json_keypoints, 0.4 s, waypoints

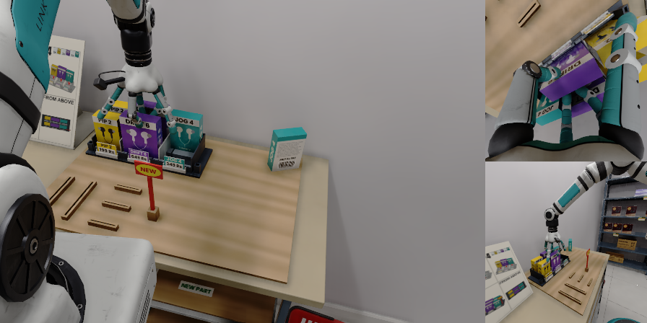R 693 54 141, -3 0 -100, 98 -17 -3, 36, tips 0 -28 146, 100 -33 140, 13 21 144, -14 21 145, -89 -29 145. Base. Camera -67 -183 637, 78 -3 -63, 3 -100 9
{"arm": {"points": [696.0, 53.7, 261.0, 665.3, 58.8, 141.8, 720.0, 49.1, 140.3], "thumb": [0.0, -27.7, 146.0], "index": [100.2, -32.9, 139.8], "middle": [13.1, 20.9, 144.5], "ring": [-13.5, 21.0, 145.2], "little": [-89.4, -28.8, 144.6]}, "base": [0.0, 0.0, 0.000]}

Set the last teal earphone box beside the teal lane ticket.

{"arm": {"points": [695.2, 53.6, 262.5, 661.5, 59.2, 143.4, 722.0, 48.5, 141.7], "thumb": [0.0, -29.5, 145.2], "index": [101.9, -32.8, 139.0], "middle": [15.5, 23.1, 144.5], "ring": [-15.8, 22.9, 145.2], "little": [-91.9, -29.7, 143.7]}, "base": [-0.2, 0.2, 0.000]}
